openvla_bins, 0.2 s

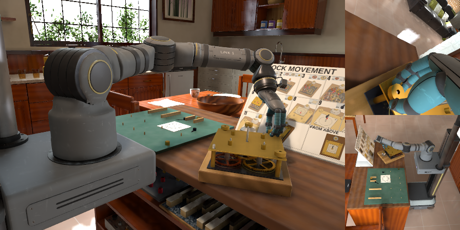R 283 46 713, -3 97 24, 8 24 -97, 16, tips 8 22 104, 21 50 106, 5 50 106. Base. Camera 323, 1 -97 -26

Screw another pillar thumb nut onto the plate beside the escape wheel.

128 123 127 128 119 126 53 126 121 129 129 132 129 128 133 129 128 128 128
